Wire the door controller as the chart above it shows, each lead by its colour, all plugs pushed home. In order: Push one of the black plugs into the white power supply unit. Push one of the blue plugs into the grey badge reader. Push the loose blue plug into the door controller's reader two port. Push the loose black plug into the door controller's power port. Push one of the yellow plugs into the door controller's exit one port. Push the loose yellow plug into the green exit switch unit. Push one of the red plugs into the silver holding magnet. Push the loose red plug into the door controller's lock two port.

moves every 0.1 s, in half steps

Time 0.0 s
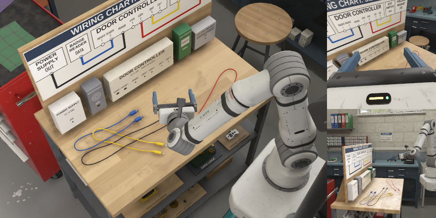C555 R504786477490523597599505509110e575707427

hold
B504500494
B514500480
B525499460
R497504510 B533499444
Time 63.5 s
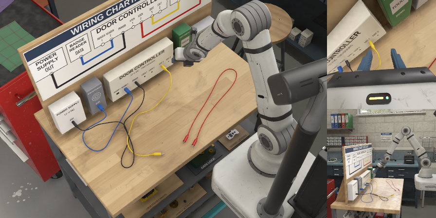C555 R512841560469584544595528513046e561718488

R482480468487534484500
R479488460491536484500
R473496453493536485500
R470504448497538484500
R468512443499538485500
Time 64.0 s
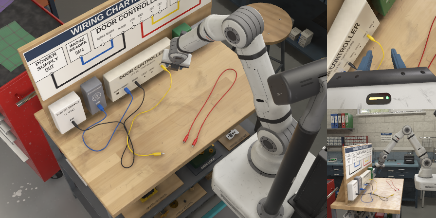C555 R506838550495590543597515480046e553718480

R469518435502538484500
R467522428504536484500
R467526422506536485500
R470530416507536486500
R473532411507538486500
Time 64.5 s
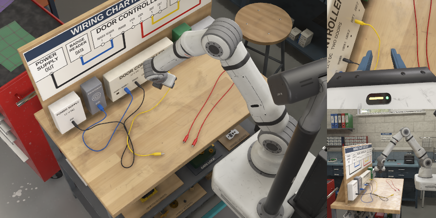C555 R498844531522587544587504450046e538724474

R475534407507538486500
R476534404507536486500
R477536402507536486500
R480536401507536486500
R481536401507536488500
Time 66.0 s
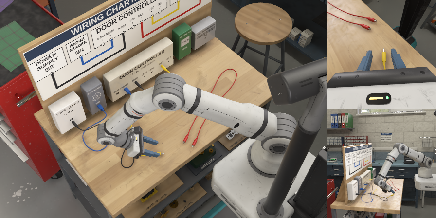C555 R488869469578562504505500400046e501762457

hold
R500500500500502500500
hold
hold
R500504500500498500480
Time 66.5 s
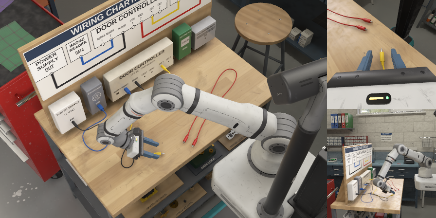C555 R488870468579561501501500400046e500763457

R500512500500496500500
R500520500
R499524502
R502518501
R500510500
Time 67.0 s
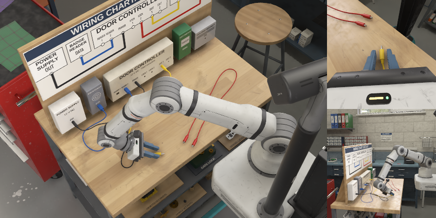C555 R488874468579561503503500400026e499766457

R500504500
hold
hold
R500498500500500500474
hold
hold
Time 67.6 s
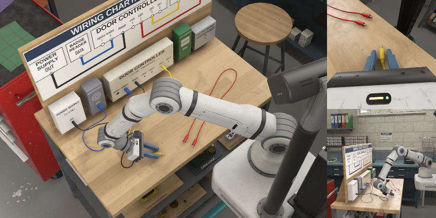C555 R488874468579561503503500400021e499767457

hold
hold
hold
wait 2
R500492500
R502482501499496502500
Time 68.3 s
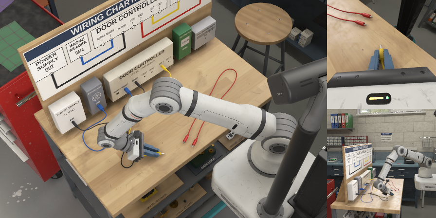C555 R488874468579561503503500400011e499766457

R500472511497484503500
R500468523495472507500
R500464539495464509500
R504460551494462511500
R510460566492462510500
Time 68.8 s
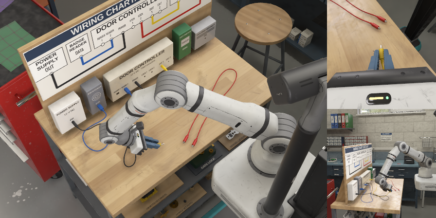C555 R489866475573566518526497404011e504756456

R512460575492462510500
R515462585492462510500
R518462590491462512500
R522462596491462512500
R524462601491462512500
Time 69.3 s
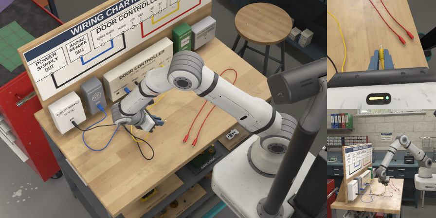C555 R493856497557575534557494418011e515740463

R530464603491462512500
R531464606491462512500
R534466604491462512500
R535468605491464512500
R541470603491464512500
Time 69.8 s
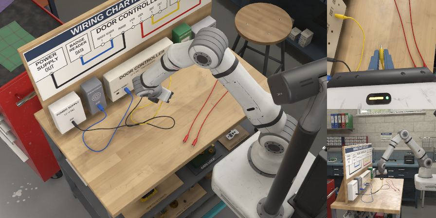C555 R501848524536583543581495442011e532727473

R543472602491464512500
R547474597491462512500
R549478593493462512500
R551482587494462515500
R550486583495464513500
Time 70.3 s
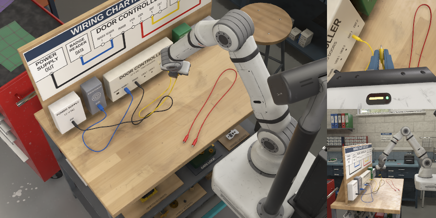C555 R513842548511589544596502472011e550720481

R550490578498464512500
R550498572501462513500
R549506568505462515500
R546510564508462514500
R540518560510464512500
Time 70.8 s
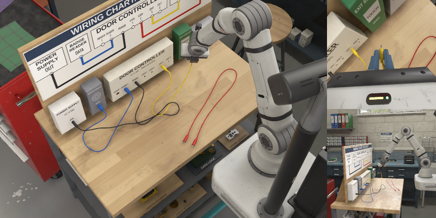C555 R525842567486588545599513505011e563719490

R533526555512464513500
R523530551517466513500
R514532548521468512500
R505532543526470512500
R496534535526470510500
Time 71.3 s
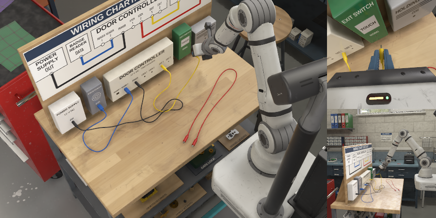C555 R530850579463578551591520536011e569726504

R488532527528472506500
R482530521530474505500
R477524515528476504500
R479516511526478503500
R486506508516486502500
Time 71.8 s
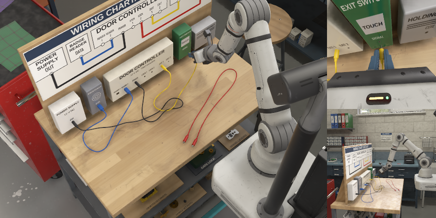C555 R526857585447563557579512560011e568736515

R495502502
hold
hold
hold
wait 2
R497500503
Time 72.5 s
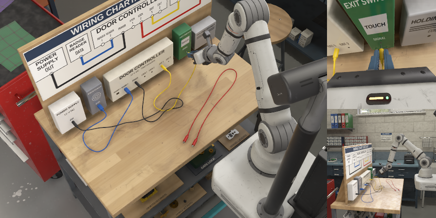C555 R525857585446561558578510562011e568737516

R496500505
R493500508
R493500508
R493500508
R493500508
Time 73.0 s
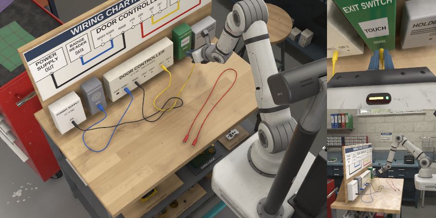C555 R523857587446561558578510562011e567738516

R492500510
R491500512
R491500514
R491500514
R488500515
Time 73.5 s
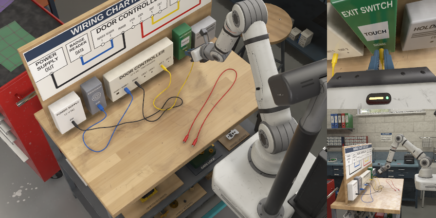C555 R522857589446562557578510562011e567739517

R487500519
R485500518
R485500518
R481500523
R497502503502500501500
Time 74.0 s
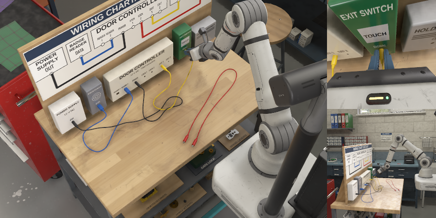C555 R522857590447563557578510562011e566739517

hold
R499500502
hold
hold
hold
R499498502501500503535
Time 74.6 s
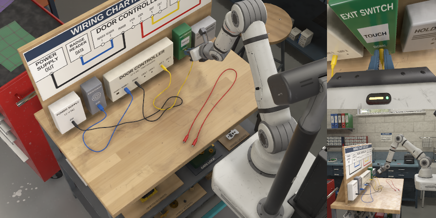C555 R522857590446562557578510562011e566739517

hold
R500496500
R503494497
R507484494
R507476492502498501500
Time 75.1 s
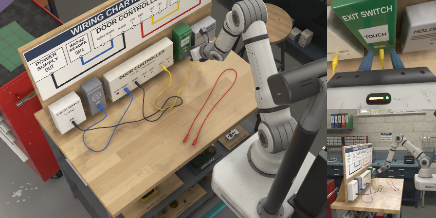C555 R522856589446561558578511562046e567738516

R508476479503492499500
R506482466503482497500
R505488453501474496500
R503494441501468496500
R501496434503464497500
